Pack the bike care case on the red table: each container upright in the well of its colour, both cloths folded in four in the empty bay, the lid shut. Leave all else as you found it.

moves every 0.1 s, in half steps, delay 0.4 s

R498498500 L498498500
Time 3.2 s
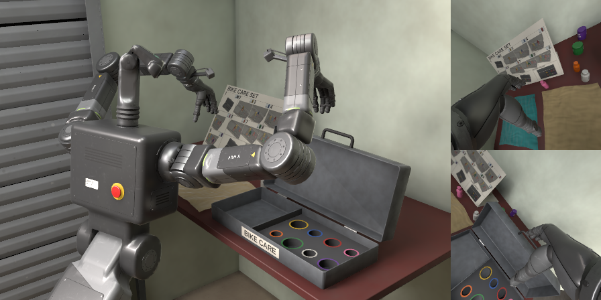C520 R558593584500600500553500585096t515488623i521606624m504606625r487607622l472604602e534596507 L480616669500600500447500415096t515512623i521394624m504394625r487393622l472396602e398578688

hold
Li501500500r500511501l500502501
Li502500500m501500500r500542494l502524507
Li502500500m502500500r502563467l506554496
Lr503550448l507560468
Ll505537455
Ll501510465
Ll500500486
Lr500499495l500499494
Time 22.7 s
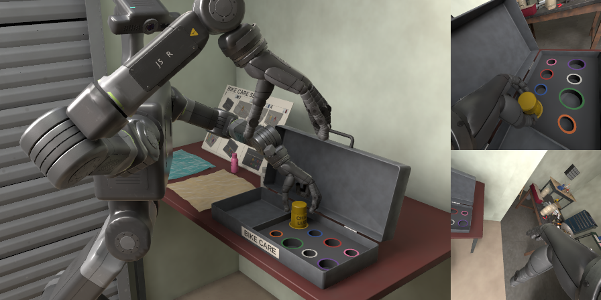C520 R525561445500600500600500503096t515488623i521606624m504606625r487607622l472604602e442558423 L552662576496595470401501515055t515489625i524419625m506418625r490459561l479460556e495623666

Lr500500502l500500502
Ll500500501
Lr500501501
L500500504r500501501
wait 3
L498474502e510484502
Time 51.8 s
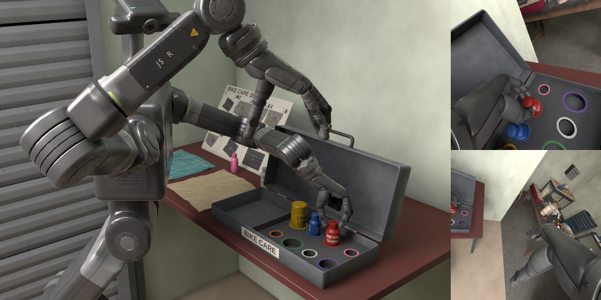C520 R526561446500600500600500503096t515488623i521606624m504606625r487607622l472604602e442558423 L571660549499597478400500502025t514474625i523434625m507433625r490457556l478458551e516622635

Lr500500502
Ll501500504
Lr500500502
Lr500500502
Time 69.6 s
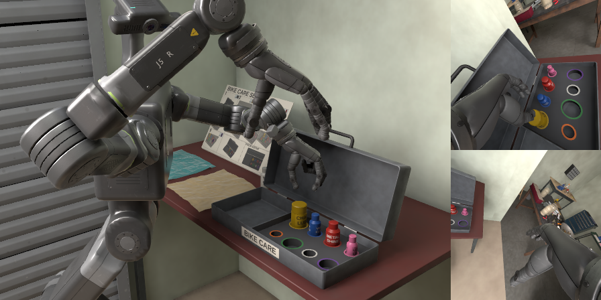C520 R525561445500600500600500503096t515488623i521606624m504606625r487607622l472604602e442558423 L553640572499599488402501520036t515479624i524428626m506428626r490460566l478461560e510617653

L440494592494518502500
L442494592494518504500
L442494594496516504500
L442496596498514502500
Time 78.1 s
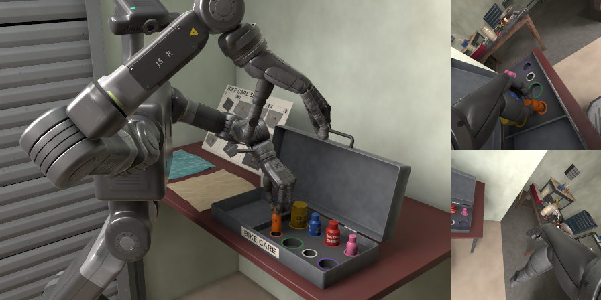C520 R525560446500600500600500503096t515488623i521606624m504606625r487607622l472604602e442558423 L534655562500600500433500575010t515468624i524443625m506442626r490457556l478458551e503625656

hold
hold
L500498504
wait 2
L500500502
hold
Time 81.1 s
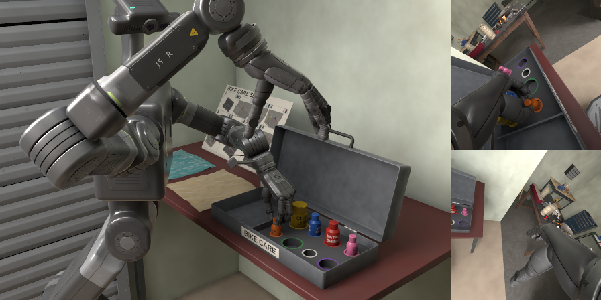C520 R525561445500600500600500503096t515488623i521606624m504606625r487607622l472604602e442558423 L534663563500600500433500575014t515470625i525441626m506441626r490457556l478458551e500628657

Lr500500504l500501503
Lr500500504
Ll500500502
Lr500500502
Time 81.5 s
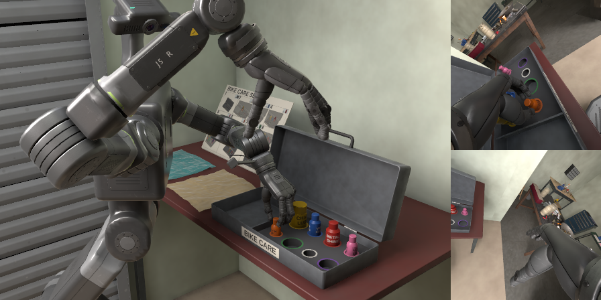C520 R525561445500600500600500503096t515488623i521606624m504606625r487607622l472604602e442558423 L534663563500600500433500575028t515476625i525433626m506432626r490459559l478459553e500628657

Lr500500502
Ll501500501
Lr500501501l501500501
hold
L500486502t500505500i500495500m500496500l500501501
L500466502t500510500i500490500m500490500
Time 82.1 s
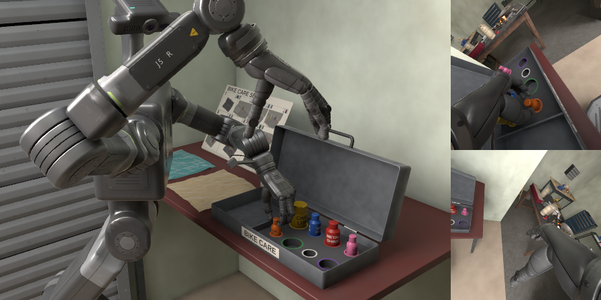C520 R525561445500600500600500503096t515488623i521606624m504606625r487607622l472604602e442558423 L534663563500600500433500575028t515475625i524432626m506431626r490459566l479460558e500628657

L496442514500498502500t500515500i500485500m500485500
L490428534t500515500i500485500m500485500
L482430560498494504500
L472450584496490504500
L466468598496488504500
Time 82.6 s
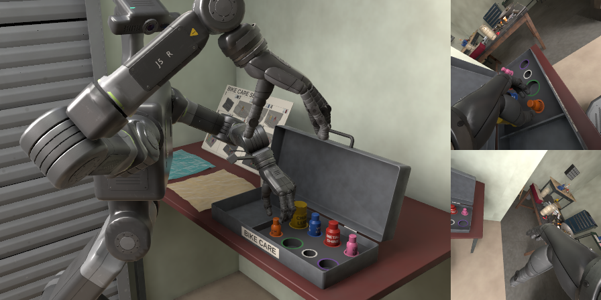C520 R525561446500600500600500503096t515488623i521606624m504606625r487607622l472604602e442558423 L534659563500600500433500575042t515482625i524425626m506424626r490460566l479461559e501627657

L464478604496488504500
L466480604498490504500
L468484602498490504500
L470486602498490504500
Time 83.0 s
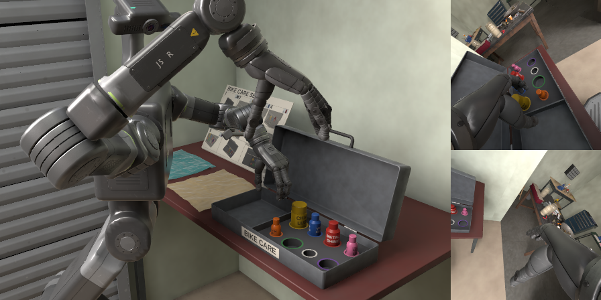C520 R526561445500600500600500503096t515488623i521606624m504606625r487607622l472604602e442558423 L530647574498600498430500572066t515494625i524412626m506412626r490460566l479461559e496619667

L468488602498492502500
L468488604500492502500
L470490606500490502500
L478492606500490502500
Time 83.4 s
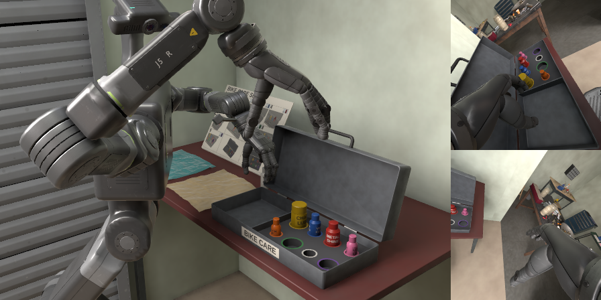C520 R525560446500600500600500503096t515488623i521606624m504606625r487607622l472604602e442558423 L521642598496600495424500565067t515494625i524412626m506412626r490460566l479461559e474607685

L488494608500490502500e400412486
L504496608500488500500e428446482
L524498606502486498500
L542502602504484498500
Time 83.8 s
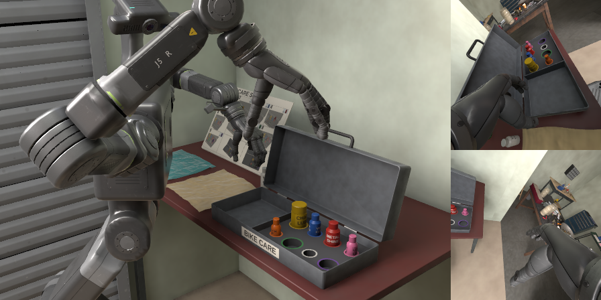C520 R525560446500600500600500503096t515488623i521606624m504606625r487607622l472604602e442558423 L515640618496600495420500560067t515494625i524412626m506412626r490460566l479461559e446584693

L554502594506484498500
L562504588508484498500
L570504582508486496500
L578506574508486496500
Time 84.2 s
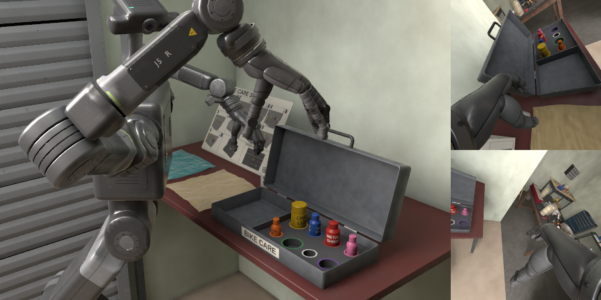C520 R525560446500600500600500503096t515488623i521606624m504606625r487607622l472604602e442558423 L516639643497600495414500552067t515494625i524412626m506412626r490460566l479461559e430571690

L586508562508488496500
L596514548508490496500
L602520536508490498500
L604526526508492498500
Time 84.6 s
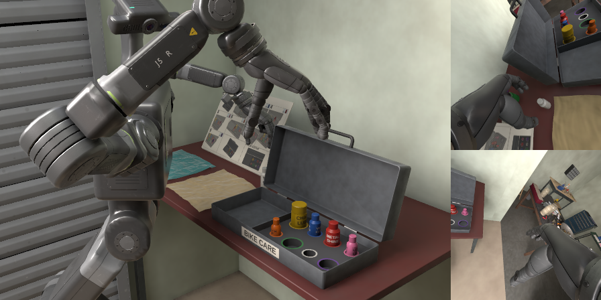C520 R525560446500600500600500503096t515488623i521606624m504606625r487607622l472604602e442558423 L529640662500600499409500542067t515494625i524412626m506412626r490460566l479461559e434574691

L602532520508492496500
L596544516506492496500
L588560516504492498500
L566568514504494498500
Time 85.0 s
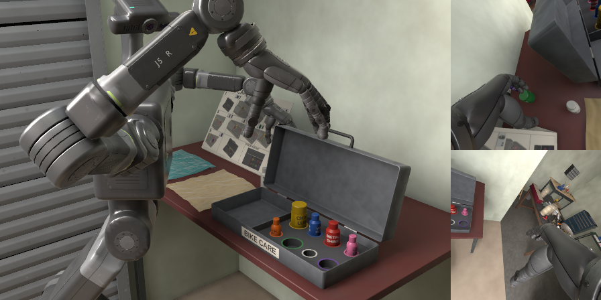C520 R525560446500600500600500503096t515488623i521606624m504606625r487607622l472604602e442558423 L549644672501600504406499535067t515494625i524412626m506412626r490460566l479461559e449587693

L538572508504496498500
L514564504e518520490
L504546500e508508496
L500528500e502506498
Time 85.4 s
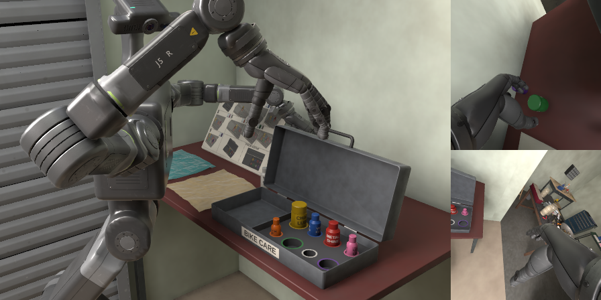C520 R525560446500600500600500503096t515488623i521606624m504606625r487607622l472604602e442558423 L568654676502600507404500530067t515494625i524412626m506412626r490460566l479461559e466601689

L500516498
hold
hold
hold
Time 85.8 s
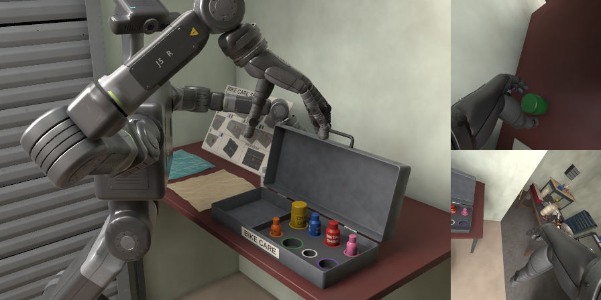C520 R525560446500600500600500503096t515488623i521606624m504606625r487607622l472604602e442558423 L572667677502600508404500529067t515494625i524412626m506412626r490460566l479461559e472606686

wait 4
Lt500497500i500504500m500505500
hold
Lt500497500i500504500m500505500
Lt500497500i500504500m500505500
Lt500497500i500504500m500505500
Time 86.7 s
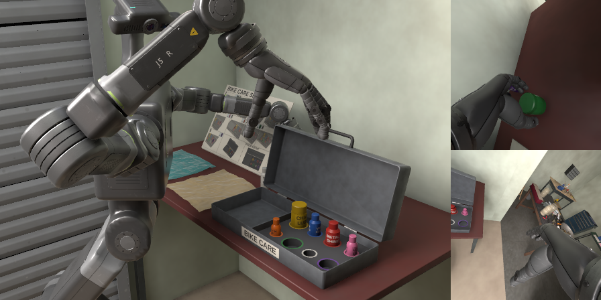C520 R525560446500600500600500503096t515488623i521606624m504606625r487607622l472604602e442558423 L572668677503600508404500528067t515494625i524412626m506412626r490460566l479461559e472607686

Lt500497500i500505500m500506500
Lt500497500i500505500m500506500
Lt500496500i500505500m500506500
Lt500496500i500506500m500501500
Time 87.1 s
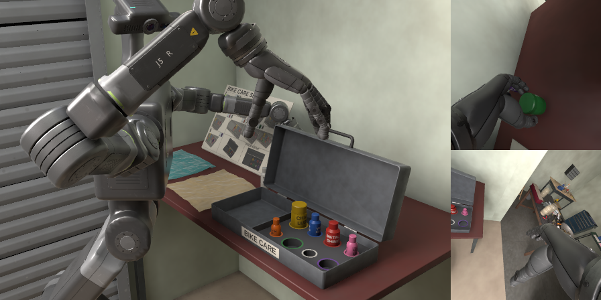C520 R525560446500600500600500503096t515488623i521606624m504606625r487607622l472604602e442558423 L572668677503600508404500528060t515491625i524416626m506417626r490460566l479461559e472607686

Lt500496500i500506500
Lt499501500i500506500
Lt500496499i500502499m500504499
Lt501487498i499505499m500508498r500500498l500499498
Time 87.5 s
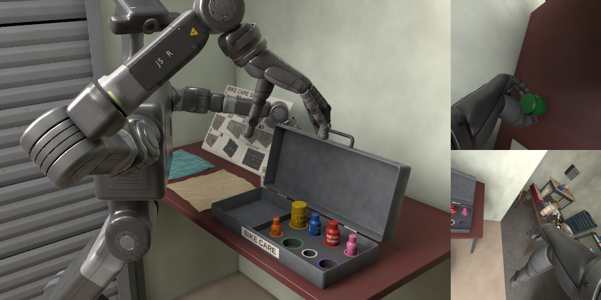C520 R525560446500600500600500503096t515488623i521606624m504606625r487607622l472604602e442558423 L572668677503600508404500528048t515487625i524423626m506425626r490460566l479461559e472607686

Lt502478496i499508498m500510497r500500497l501500497
Lt502478496i499510498m500510497r500500497l501499497
Lt501478496i499511498m500511497r500500497l501499497
Lr500500497
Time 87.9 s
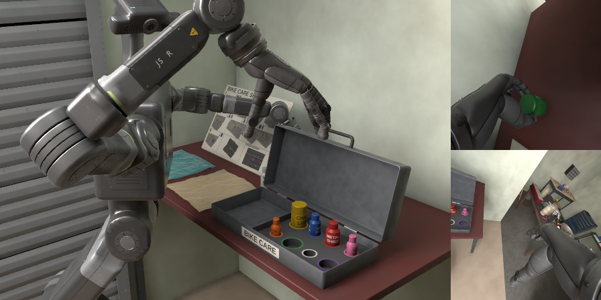C520 R525560446500600500600500503096t515488623i521606624m504606625r487607622l472604602e442558423 L572668677503600508404500528046t515487625i524428626m506426626r490460566l479461559e472607686

Lr500500497l500500498
Lt502481497i499509498m500509497r500500497l500500498
L500488498t502485498i499508499m500508498l500500498
L500468498r500499497l500499498
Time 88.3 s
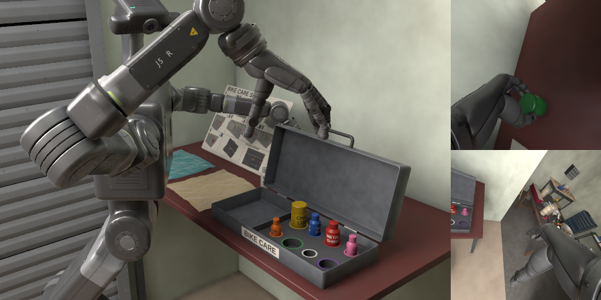C520 R525560446500600500600500503096t515488623i521606624m504606625r487607622l472604602e442558423 L572668677503600508404500528042t515484624i524428625m506427625r490460563l479460556e472607686

L494440500t501484498l500499498
L480416498498500502500i499508498
L460406498498504502500t501482497i499509498m500509497r499499499l500499499
L440416494496508502500t501480497i499510498m500510497
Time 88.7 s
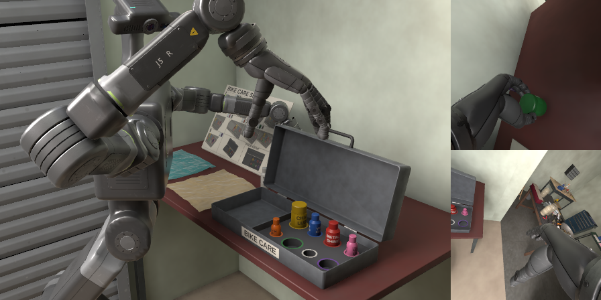C520 R525560446500600500600500503096t515488623i521606624m504606625r487607622l472604602e442558423 L571667677502600508404500528042t516485624i524428626m506428625r490460559l479460553e471607686

L424434490494510502500t501478496m500511497r500498499
L412448482494510502500
L408462472494510502500
L406470464494512504500i498511497
